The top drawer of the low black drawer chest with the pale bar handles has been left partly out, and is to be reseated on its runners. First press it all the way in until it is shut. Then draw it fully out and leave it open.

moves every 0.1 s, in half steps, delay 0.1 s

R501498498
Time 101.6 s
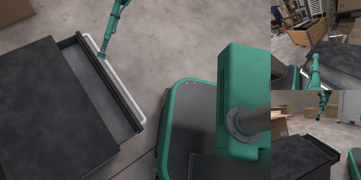C568 R488608317472551419407508537040e559495341

R505504504499502502500
R509516514496504502500
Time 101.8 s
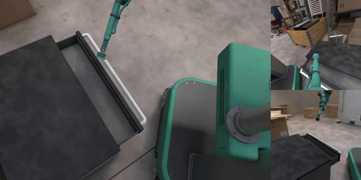C568 R488609318472551419407507537040e559495342

R520534528493506505500
R530554542488510508500
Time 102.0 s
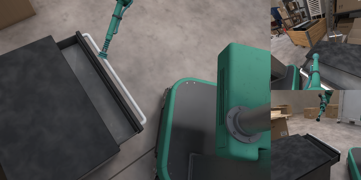C568 R490612321469549418408507539040e559499345

R539566550485516511500
R542570555485518511500
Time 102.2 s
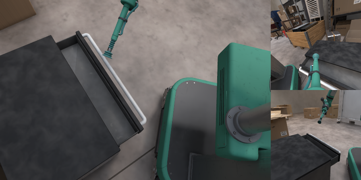C568 R494620326463542417410506543040e560506353

R545570555487518512500
R547572552487520512500
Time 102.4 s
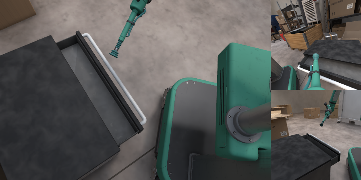C568 R498626331458538418412506548040e561511357

R547574549487522512500
R545578545488522514500
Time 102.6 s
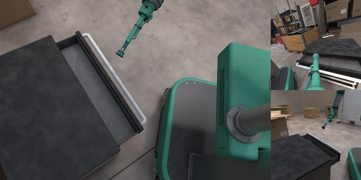C568 R504636338448529420417504556040e567526368

R542582537487524515500
R537586530487528515500
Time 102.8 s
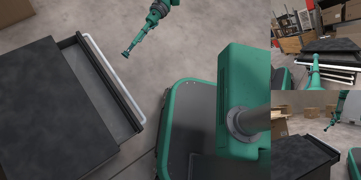C568 R508643342442524422420503560040e569531372

R525592520488530516500
R513594509490530518500
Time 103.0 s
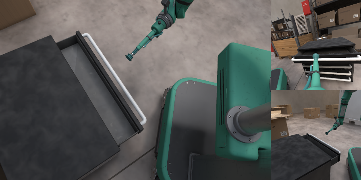C568 R511653345433516428427502568040e574545377

R501588496491528516500
R491576486492526512500
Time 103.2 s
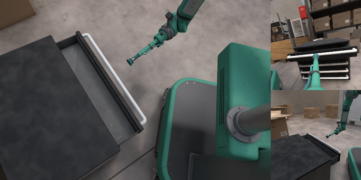C568 R512664346425508435434500576040e578560379

R486556485495520509500
R489536488498514506500
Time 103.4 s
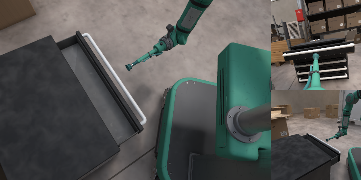C568 R511673344419501442442500581040e579576376

R492518493500508503500
R498504496500504500500
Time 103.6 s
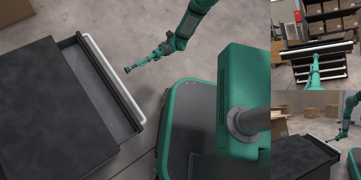C568 R510675343417500444444500583040e579580375

hold
hold
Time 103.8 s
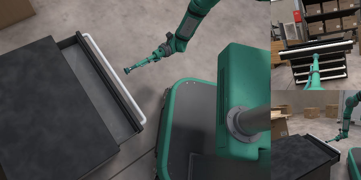C568 R510676343416500445445500584040e579580375

hold
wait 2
R500494500
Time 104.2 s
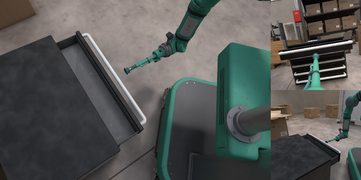C568 R510675343416500445445500584040e579579375

hold
hold
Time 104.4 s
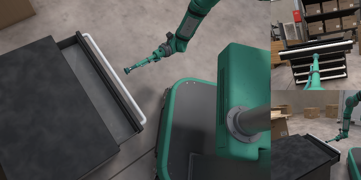C568 R510675343416500445445500584040e579579375

R498498496500500500460
R488498489
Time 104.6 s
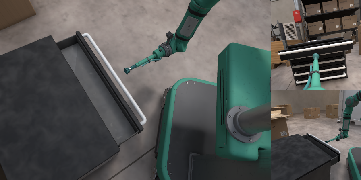C568 R510675343416500445445500584040e579579375

R473498482
R456498472
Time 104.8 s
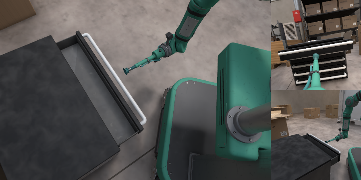C568 R508675341416500445445500584040e576579373

R444498464
R442496463
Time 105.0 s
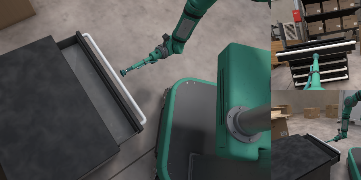C568 R504675339417500445445500583000e573579372

R448496465
R458498472
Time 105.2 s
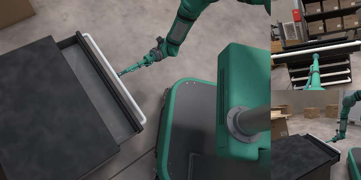C568 R496675334417500445445500583000e565579366

R464498477
R459498474
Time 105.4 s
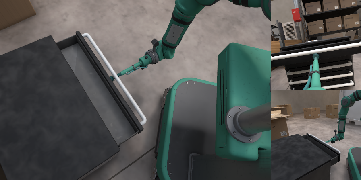C568 R492675331417500445445500583000e563579365

R447498467
R439498460
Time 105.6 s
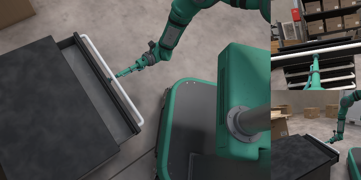C568 R487675328416500445445500584000e557579359

R436498457
R442498463
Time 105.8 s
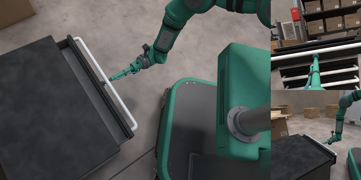C568 R480675323416500445445500584000e552580354

R454498470
R467498479
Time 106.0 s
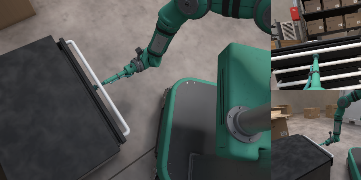C568 R473675319416500445445500584000e549580350

R478498486
hold
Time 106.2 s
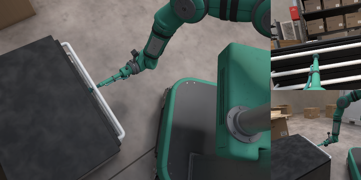C568 R471675317416500445445500584000e548580349

hold
R506498502
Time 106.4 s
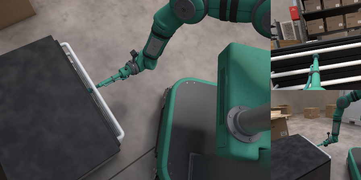C568 R471675317416500445445500584000e548580349

R522498514
R546498530
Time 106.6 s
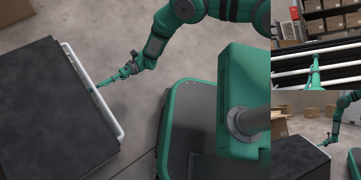C568 R471675318416500445445500584000e549580350

R564498540
R575498548
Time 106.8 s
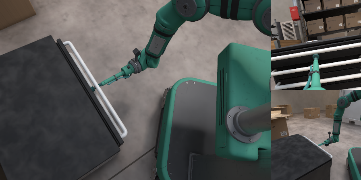C568 R477675321416500445445500584000e553579355

R580498551
R583498551
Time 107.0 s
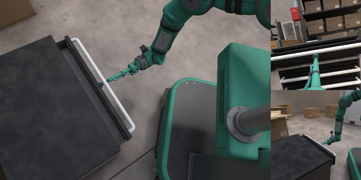C568 R485675327416500445445500584000e560579361

R583498551
R583498551
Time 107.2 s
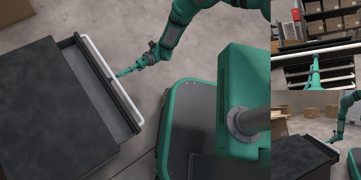C568 R492675331416500445445500584000e563579364

R581498553
R580498551
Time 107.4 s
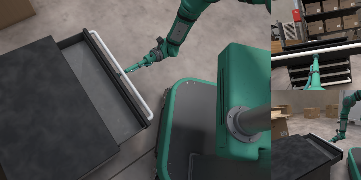C568 R501675337416500445445500584000e571579370

R575498548
R564498540
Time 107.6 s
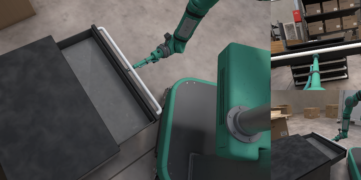C568 R512675344417500445445500583000e583579376

R550498531
R534498522
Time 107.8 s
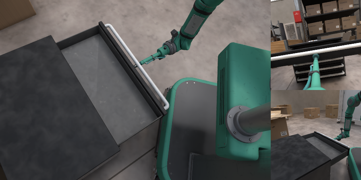C568 R517675347416500445445500584000e586579378

R524498515
hold
